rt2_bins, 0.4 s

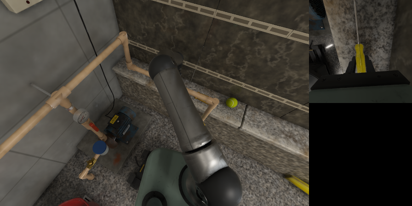R 630 204 426, 0 0 -100, 97 -25 0, 25. Base. Head 15 60. Camera -3 167 1218, 48 13 -87, 26 -97 0

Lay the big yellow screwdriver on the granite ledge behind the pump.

0 128 128 119 128 128 128 255 128 128 128 128 128
